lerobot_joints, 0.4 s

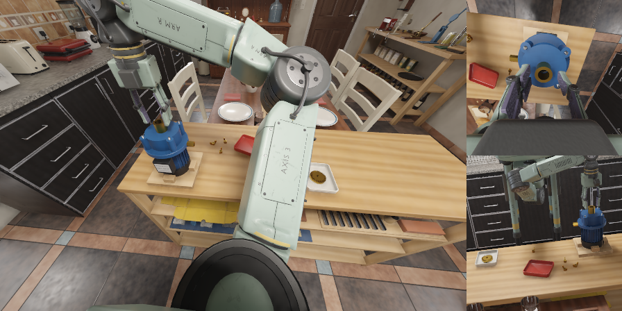R joints 20 120 -70 92 -58 106 76, 601 261 241, 0 0 -100, -10 100 0, 50. Torso joints 601. Base. Head 5 47. Camera 235 7 490, 68 6 -73, 9 -100 0
{"j1.pos": 19.9, "j2.pos": 120.3, "j3.pos": -70.5, "j4.pos": 91.9, "j5.pos": -57.8, "j6.pos": 105.8, "j7.pos": 76.2, "grip.pos": 42, "t1.pos": 600.8, "forward.pos": 0.0, "left.pos": 0.0, "turn_left.pos": 0.0, "pan.pos": 5.0, "tilt.pos": 46.8}

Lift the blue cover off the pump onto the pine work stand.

{"j1.pos": 20.6, "j2.pos": 118.7, "j3.pos": -71.7, "j4.pos": 94.9, "j5.pos": -58.9, "j6.pos": 103.6, "j7.pos": 77.1, "grip.pos": 42, "t1.pos": 600.8, "forward.pos": 0.1, "left.pos": 0.0, "turn_left.pos": 0.0, "pan.pos": 5.0, "tilt.pos": 46.8}
